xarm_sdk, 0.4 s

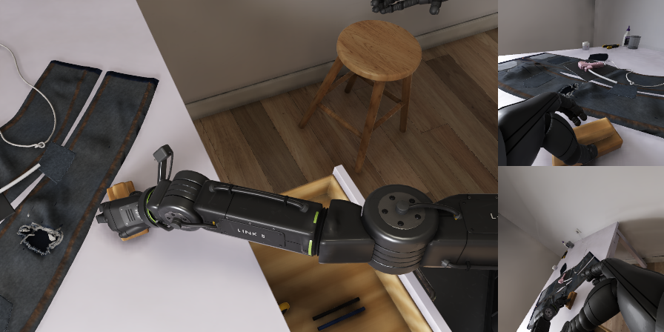R 441 -9 1067, 34 93 -12, 90 -36 -26, 81, tips 13 -10 103, 18 89 104, 3 90 105, -11 90 102, -24 88 86. L 791 347 782, 41 -46 -79, -70 -71 5, 37, tips 12 -14 104, 20 -64 106, 5 -64 105, -9 -33 54, -18 -33 50. Camera 452 646 1494, 19 -53 -82, -93 -37 3
right.set_servo_cartesian([441.1, -8.5, 1066.8, -113.8, -73.3, 2.9])
right.set_gripper_position(850)
right.move_thumb(12.5, -10.3, 103.3)
right.move_index(17.8, 89.0, 104.3)
right.move_middle(3.3, 89.6, 105.3)
right.move_ring(-10.6, 89.9, 102.2)
right.move_little(-23.7, 87.8, 85.8)
left.set_servo_cartesian([791.3, 346.8, 781.8, 176.5, -37.6, -42.6])
left.set_gripper_position(394)
left.move_thumb(12.4, -14.1, 104.3)
left.move_index(20.2, -63.9, 105.7)
left.move_middle(5.1, -64.2, 105.2)
left.move_ring(-8.5, -33.4, 54.4)
left.move_little(-18.0, -32.7, 50.1)

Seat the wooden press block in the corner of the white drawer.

right.set_servo_cartesian([442.3, -8.1, 1066.4, -113.9, -73.3, 2.9])
left.set_servo_cartesian([791.7, 345.2, 776.4, 175.9, -37.9, -42.2])
left.set_gripper_position(142)
left.move_thumb(12.5, -27.1, 104.4)
left.move_index(20.2, -51.0, 105.7)
left.move_middle(5.1, -52.2, 105.2)
left.move_ring(-8.4, -33.7, 55.6)
left.move_little(-18.1, -32.9, 50.2)
